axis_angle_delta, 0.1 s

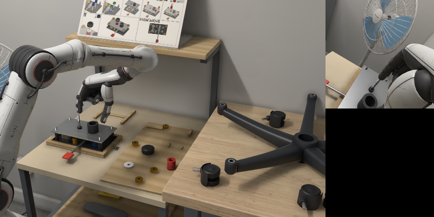R 563 6 135, -14 22 -97, -8 97 23, 50, tips 21 19 179, 21 118 181, 9 62 105, -14 57 94, -31 56 84. Base. Camera -494 -786 785, 81 39 -44, 43 -90 1

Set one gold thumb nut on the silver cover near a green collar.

position: 0.0 0.0 0.0; gripper: 9.6; thumb: 0.0 -3.4 -0.3; index: 0.1 3.0 -0.4; middle: 0.0 0.0 -0.1; ring: 0.0 0.0 0.0; little: 0.1 0.0 0.0
base: 0.0 0.0 0.0
